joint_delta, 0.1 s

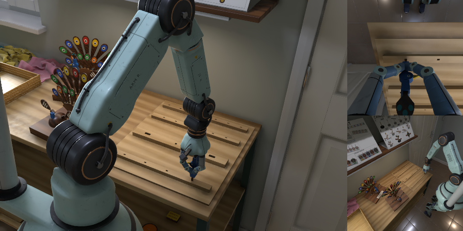R joints 16 35 123 3 18 -80, 375 -114 78, -2 0 -100, 49 87 -1, 3, tips 0 -8 145, 5 2 145, -13 8 146. Torso joints 314. Base. Camera -489 -472 919, 74 38 -56, 47 -88 3

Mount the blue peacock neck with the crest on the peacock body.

R501472503496526503497t500511494i484492489m518490489 B500500500
